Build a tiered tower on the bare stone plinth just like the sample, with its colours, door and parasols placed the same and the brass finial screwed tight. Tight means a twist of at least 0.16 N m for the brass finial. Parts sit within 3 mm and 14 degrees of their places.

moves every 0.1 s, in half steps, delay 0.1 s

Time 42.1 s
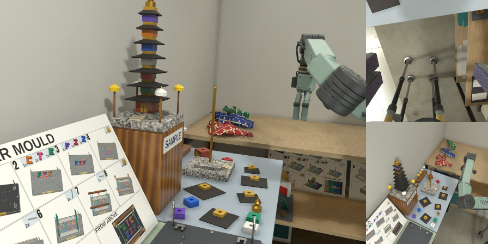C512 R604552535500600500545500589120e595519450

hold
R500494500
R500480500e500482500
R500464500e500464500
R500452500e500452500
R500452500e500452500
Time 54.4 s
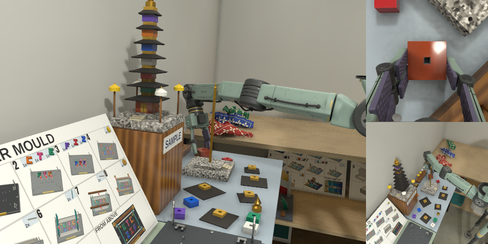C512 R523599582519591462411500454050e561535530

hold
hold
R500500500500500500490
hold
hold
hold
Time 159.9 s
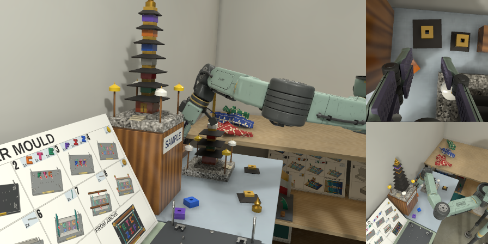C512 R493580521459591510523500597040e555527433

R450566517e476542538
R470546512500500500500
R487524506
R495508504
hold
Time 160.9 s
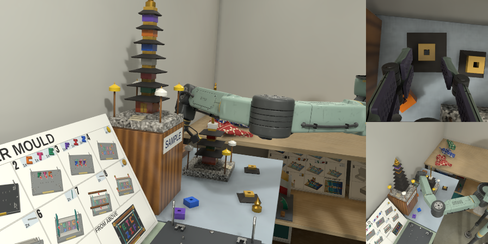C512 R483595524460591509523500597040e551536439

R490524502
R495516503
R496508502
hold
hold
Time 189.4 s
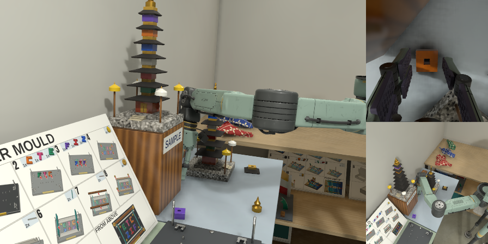C512 R497600511481598492459500591039e552532437

R497506499
R499502498
R500500500500500500486
R500500500
hold
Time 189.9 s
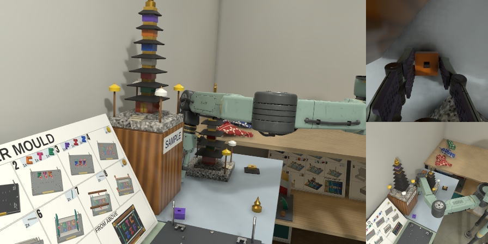C512 R497601511481598492459500591032e552532437

hold
hold
hold
R500500500500500500490
hold
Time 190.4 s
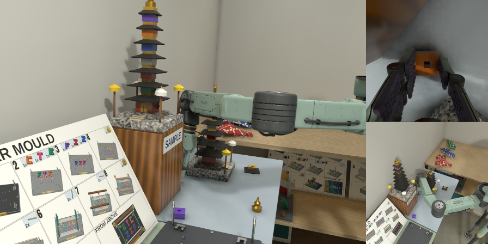C512 R497601511481598492459500591031e552532437

hold
hold
hold
R502480499
R505456497500502500500
R515426495500504500500e508468489
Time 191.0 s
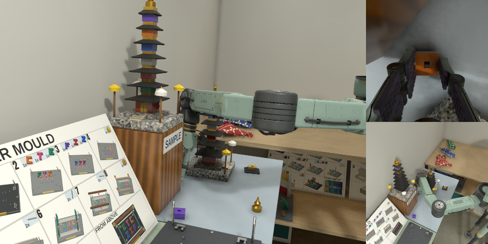C512 R497597511481598492460500591031e552530437

R526404494500508500500e513458485
R538392496500518500500
R545388497497530499500
R550388503497536499500
R552388511499538498500
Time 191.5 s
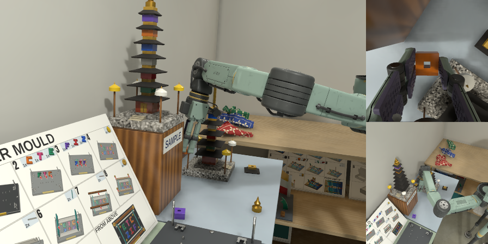C512 R507569510479598495478500598031e558517431

R550390516499536498500
R547390524499536498500
R545392534499538498500
R544392541500538500500
R540394547500536500500
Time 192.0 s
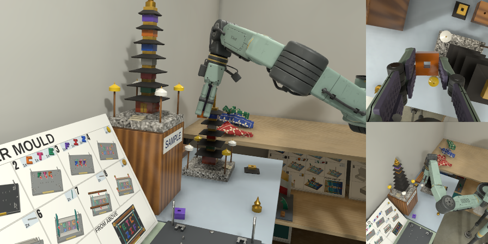C512 R520540518478598502512500599031e561505434

R536398554499532498500
R532400564499524498500
R529412570500514500500
R521436568
R515466559
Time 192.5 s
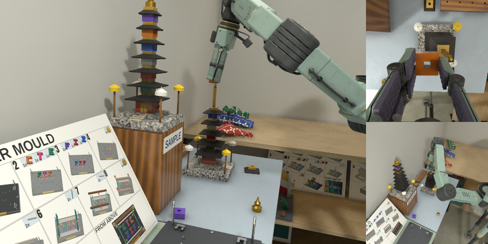C512 R528516534480598506530501595031e560493450

R506500541
R504522522502500499500
R501520506
R498508501
hold
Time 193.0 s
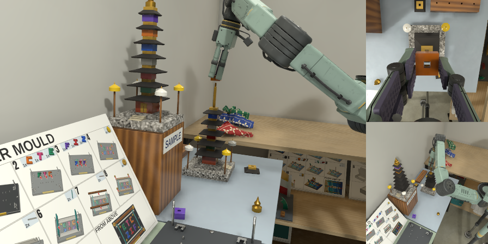C512 R529518539480598506530500596031e558493454

hold
R500508500
R502518499
R500524500
R500526500
R500528500
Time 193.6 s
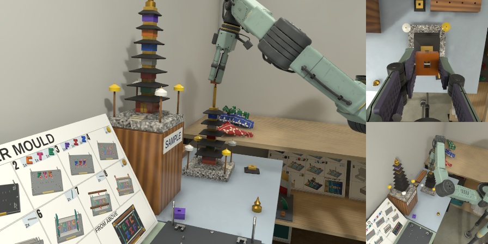C512 R529522540480598506529500596031e557495453

R500534500
R500548500
R500564500
R500562500
R500554500
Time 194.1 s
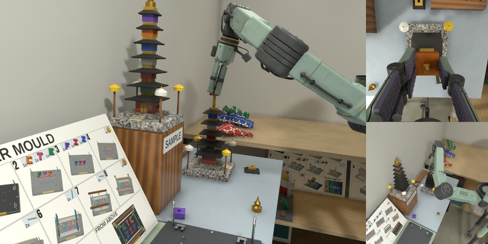C512 R529535539480598506530500596031e555501450

R500536500
R501522502
R500510500
hold
hold
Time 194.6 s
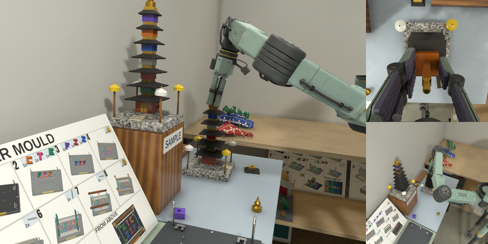C512 R529542540480598506530500596031e554503449

R500500500500500500514
R500500500500500500513
hold
hold
hold
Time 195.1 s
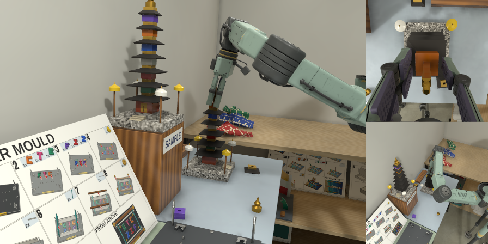C512 R529542540480598506530500596044e554503449

hold
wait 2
R514492496
R531484490
R554484483
R571498482499498498496
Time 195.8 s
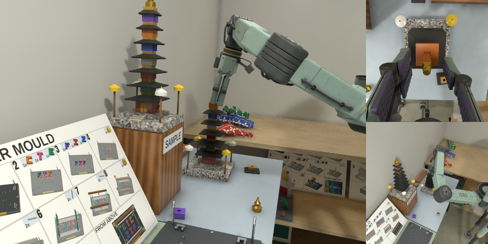C512 R535539538480598506530500596044e556502446

R581528489499494498500
R584556496500492500500
R584578505502490504500
R579590509502490508500e484524514
R573594514503490516500e473534532
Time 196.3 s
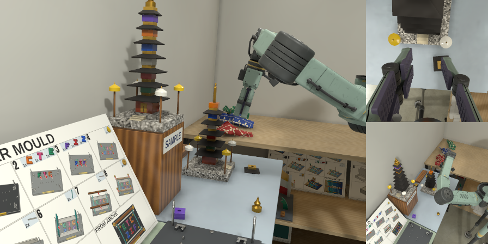C512 R556554537476597505522500597040e556503445

R568596519506490522500e475520549
R563596521506492522500e478504566
R559598521504494518500e467532584
R548596522e466552582
R539590522e474550572
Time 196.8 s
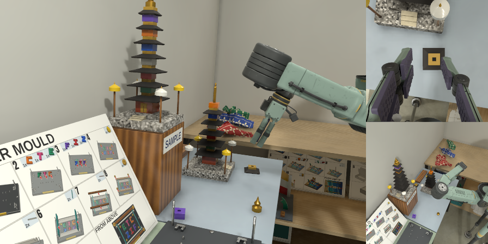C512 R572580542460591506516500599040e548511463

R523566516500500500500e485532547
R511544508
R501522502
hold
hold
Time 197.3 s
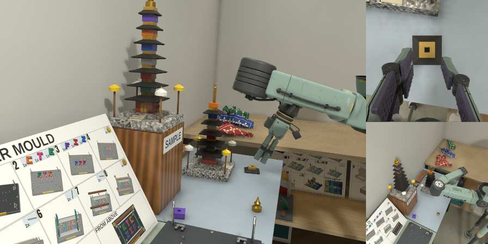C512 R575591544460591506516500599041e546516470

hold
R495512503
R488524503502500499500
R484530503
R483530501500500500494
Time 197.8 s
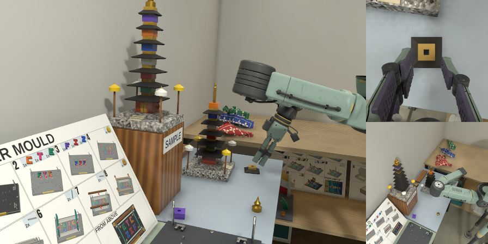C512 R573595545460591507516500599040e545518469

R487524501
R494516501
R498508501
hold
R500500500
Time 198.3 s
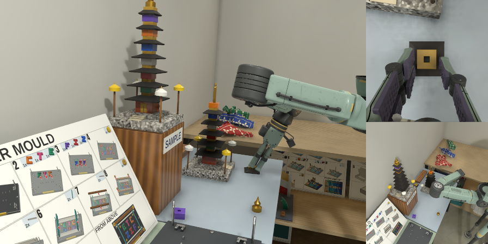C512 R571599545460591506516500599034e545520469

R500500500500500500486
hold
hold
hold
hold
hold
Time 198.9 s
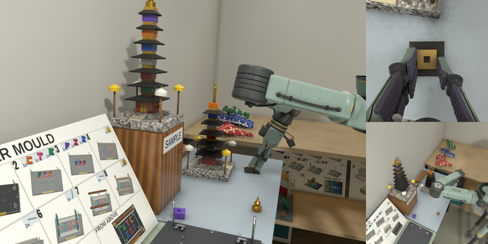C512 R571599545460591506516500599028e545520469

hold
R500500500500500500490
hold
hold
hold
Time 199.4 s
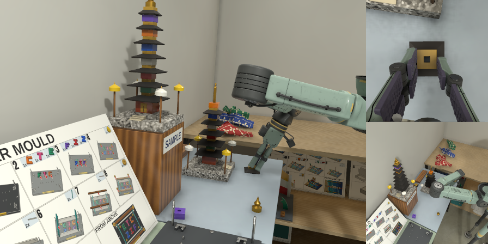C512 R571599545460591506516500599027e545520469

hold
R502480499
R504456498
R506424495
R506402490e514456473
R505384487501504502500
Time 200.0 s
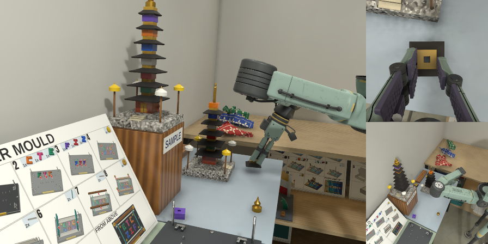C512 R572587544460591507516500599027e547513466

R500380487501506502500
R490378487499506503500
R481376487498506501500
R467376487498506501500e521476459
R457380489498506501500
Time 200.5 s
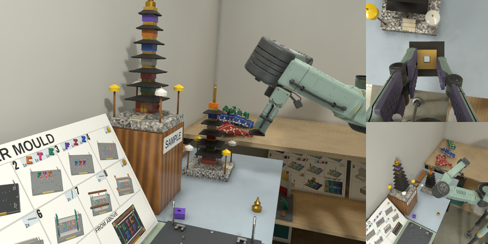C512 R570555541460591509521499598027e553503454

R447386492500506500500
R438388491500506500500
R429394494500506500500
R419398496498506501500
R411408498498506501500
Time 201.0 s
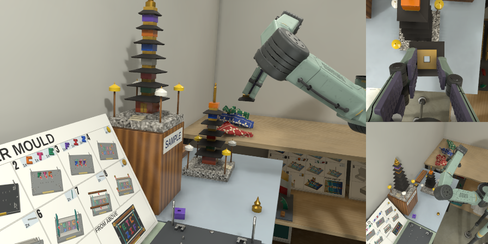C512 R555526539461592511527499596027e557499449

R407422500
R410448501501502502500
R421478502
R445508501
R471526500
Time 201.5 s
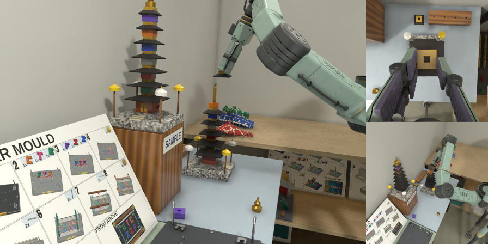C512 R533513539462592512530500595027e556498451

R489524501
hold
hold
hold
R499508498
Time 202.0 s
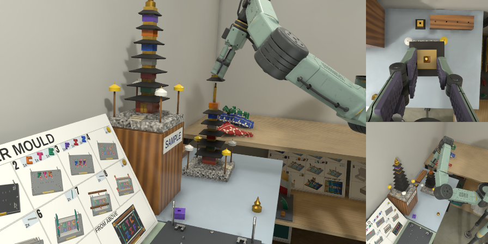C512 R531516539461591512530500596027e556500450

R499516498
R499522498
R500522500
R500524500
R498526501
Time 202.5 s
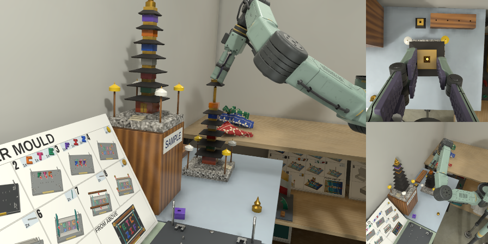C512 R531521539461591512530500596027e555502449

R498536501
R500548500
R500550500
R500544500
R499530498e494520496
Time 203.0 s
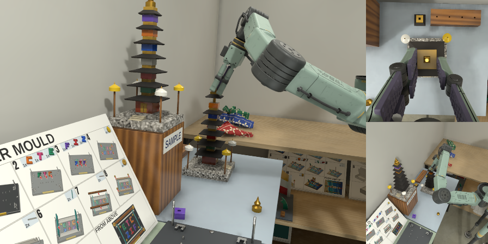C512 R531533539461591512530500596027e554508446

R500520500e495516498
hold
R500504500
hold
hold
R500500500498502501515
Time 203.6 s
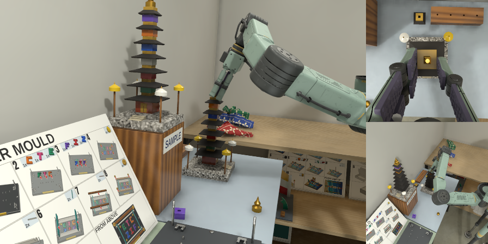C512 R531535539461591512530500596027e553510446

R500500500498500501513
R500500500500500500500
hold
hold
hold
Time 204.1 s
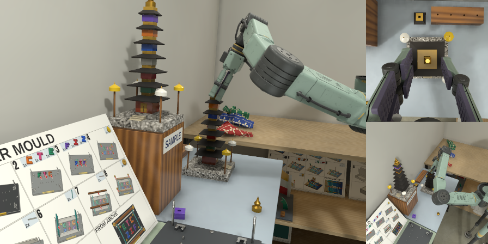C512 R531535539461591512530500595040e553510446

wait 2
R515492489
R527488474
R529496444e534480440
R521514417500500500504e545496412
R504536396499498498500e547528398
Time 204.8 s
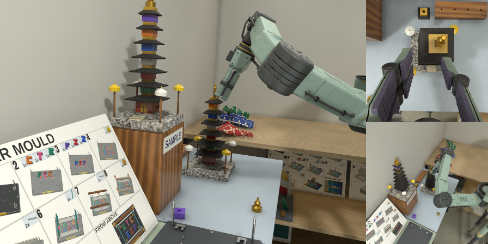C512 R536535528461591512530500595041e559508435

R490552390499494498500e558536393
R479562386499492498500e573532393
R476562388500490500500e574542403
R471564392500488500500
R466566395500488500500
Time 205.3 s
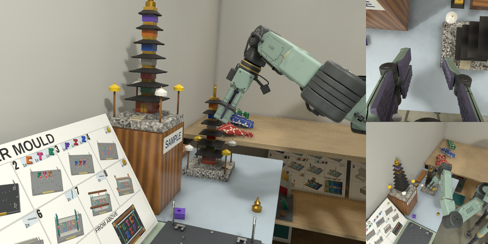C512 R531550499460591510523500597044e576520409

R465568397500488500500
R464568400498488501500
R462570401499488503500
R459572400499488503500
R457574403499488503500
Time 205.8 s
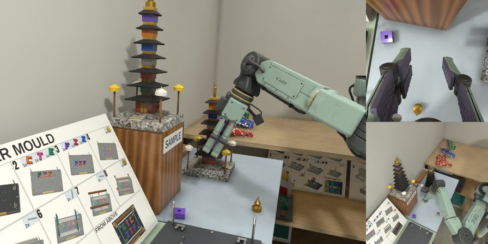C512 R521569472458591506513500599044e594536395

R456576410499490503500
R453582418499490503500e538556487
R452580432e527554492
R462566456499496503500
R473548480
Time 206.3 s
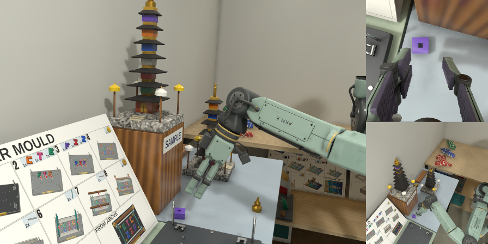C512 R510589453457590503506500600044e603549392

R486526493
hold
hold
hold
hold
R492510502
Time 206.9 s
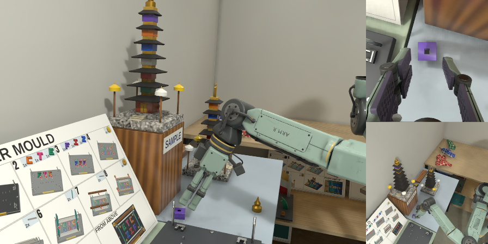C512 R508592452456590502506500600044e602551392

R486522502
R483532501
R485532501500500500494
R487526501
R492516502
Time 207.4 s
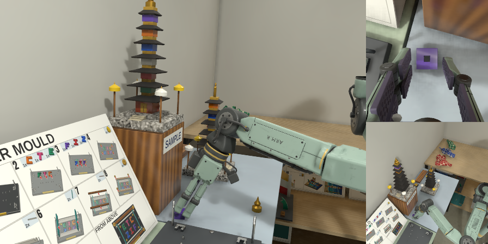C512 R504599453456590502506500600039e600554393

R496508500
hold
hold
R500498500500500500486
hold
R500500500
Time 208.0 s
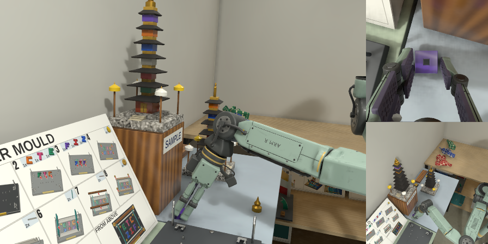C512 R503600453456590502506500600036e600554394

hold
hold
hold
hold
R500502500500500500490
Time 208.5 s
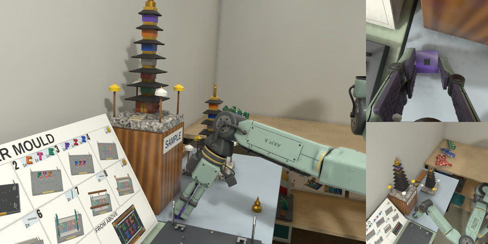C512 R503600453456590502506500600031e600554394

hold
hold
hold
hold
R503482505
R504458514e490486502
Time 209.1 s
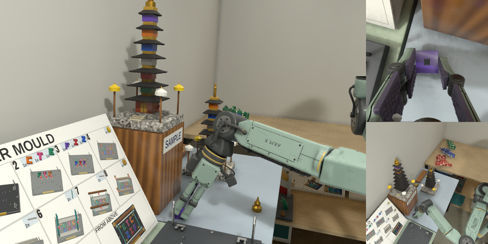C512 R504600453456590502506500600031e600553394

R511430532500502500500
R517414554501504497500
R522406569500506496500
R524404579500508496500
R525404586498508496500
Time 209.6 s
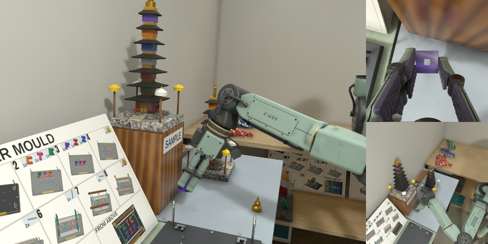C512 R508579465458590504509500600031e590541397

R526408587500510496500
R527410591501512497500e444446540
R528410593502512499500e444446546
R528412593500510500500e446442550
R527416591500510500500
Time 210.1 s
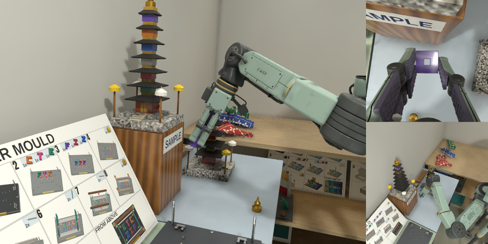C512 R515555488460591507518500598031e576525408

R528416593501510502500
R529414595501512502500
R530414596502512504500
R527420595502510504500
R528420597502506504500
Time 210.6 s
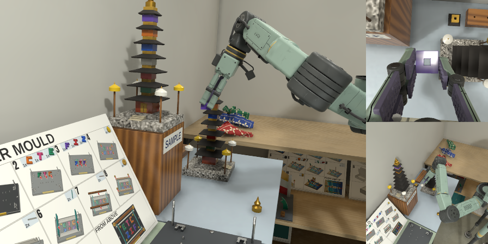C512 R523533513459590511527500596031e565508426

R527424595
R527432591501502502500
R526450583
R516480559
R508504532
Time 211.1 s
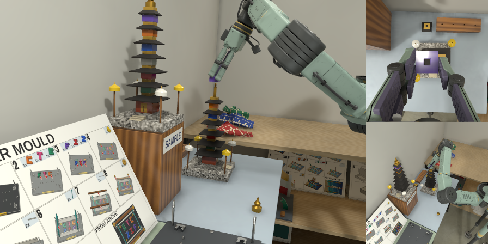C512 R530516537458590512529501596031e561494446

R501512513
hold
hold
hold
R501508497
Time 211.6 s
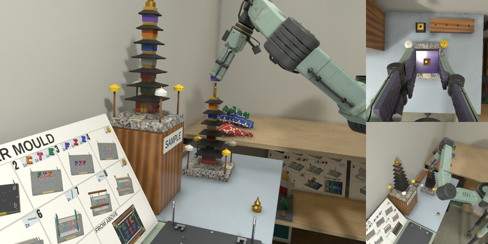C512 R530518539458590513530500596031e560494447

R500516496501500502500
R499522498
R500524500
R500526500
R500528500
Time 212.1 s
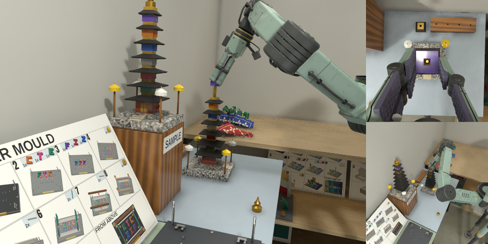C512 R530523539457589513529500596031e559497445

R500534500
R500538500
R500532500
R500520500
hold
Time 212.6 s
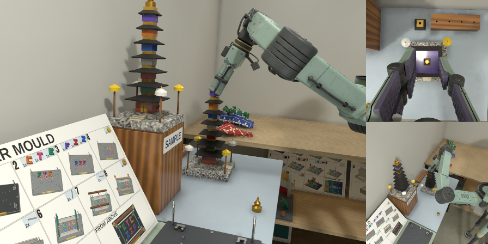C512 R530531539457589513529500596031e558500444

R501502497
hold
R500500500
R500500500500500500515
R500500500500500500513
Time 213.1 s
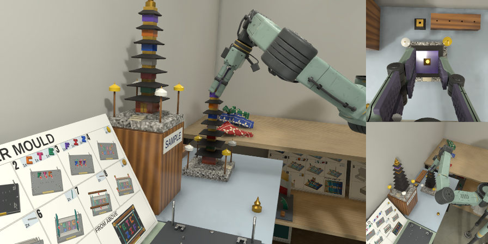C512 R530532539457589513530500596032e558500443

hold
hold
hold
hold
R509486496
R514468493
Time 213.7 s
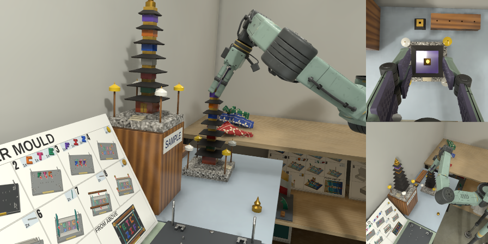C512 R530531539457589513530500596044e559500443

R505442491499496498500
R482428495501490497496
R456438501499480494500
R436462506498470492500
R425500511498458490500
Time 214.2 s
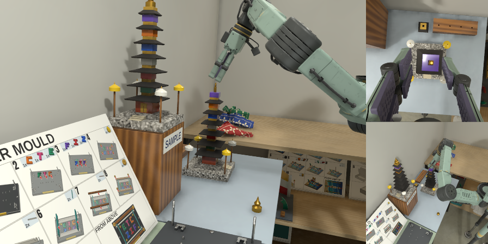C512 R526517538459591509520499598040e560492450

R422532512499448487500
R429556514500444487500
R437570512502444486500
R445578510505444487500e469540548
R451582510507444486500
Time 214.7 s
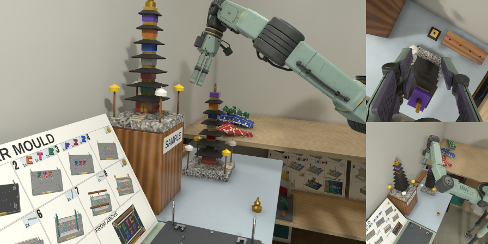C512 R508528541472596492473500596040e554496465

R458586509507444486500
R461586507507442488500
R466586507510444489500
R468586506513446490500
R469590506515444489500
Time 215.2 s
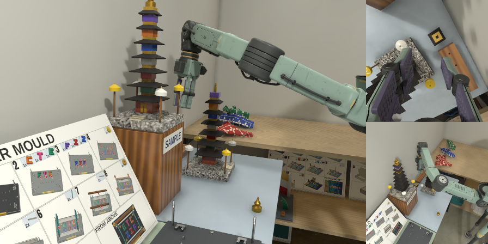C512 R497550543490599489429500571040e548509473

R473592504515444491500
R475598503514450493500
R475604503514458496500
R478608506508474498500
R483602506504488498500
